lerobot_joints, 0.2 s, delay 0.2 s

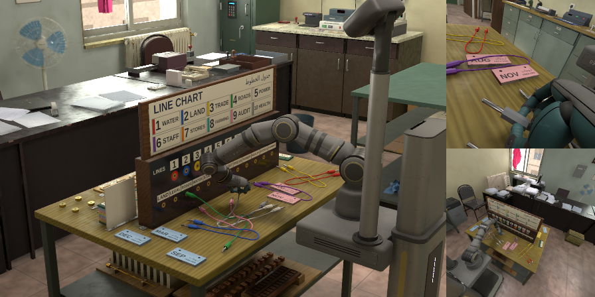R joints -13 60 10 65 139 -92 9, 522 19 48, 29 -42 -86, -82 -57 0, 2, tips 14 29 89, 15 49 91, 6 37 54. Torso joints 552. Base. Camera -736 1706 942, 59 -74 -32, -79 -62 -1
{"j1.pos": -12.9, "j2.pos": 60.3, "j3.pos": 9.9, "j4.pos": 65.3, "j5.pos": 138.9, "j6.pos": -91.8, "j7.pos": 9.2, "grip.pos": 2, "thumb_x.pos": 14.0, "thumb_y.pos": 28.6, "thumb_z.pos": 89.2, "index_x.pos": 15.4, "index_y.pos": 48.8, "index_z.pos": 91.4, "middle_x.pos": 5.7, "middle_y.pos": 37.1, "middle_z.pos": 54.3, "t1.pos": 552.1, "forward.pos": 0.0, "left.pos": 0.0, "turn_left.pos": 0.0}

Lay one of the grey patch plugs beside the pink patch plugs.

{"j1.pos": -16.9, "j2.pos": 57.7, "j3.pos": 11.1, "j4.pos": 68.7, "j5.pos": 129.9, "j6.pos": -85.4, "j7.pos": 0.9, "grip.pos": 0, "thumb_x.pos": 18.2, "thumb_y.pos": 52.8, "thumb_z.pos": 72.6, "index_x.pos": 21.3, "index_y.pos": 24.8, "index_z.pos": 70.4, "middle_x.pos": 5.7, "middle_y.pos": 37.1, "middle_z.pos": 54.1, "t1.pos": 552.1, "forward.pos": 0.0, "left.pos": 0.0, "turn_left.pos": 0.0}
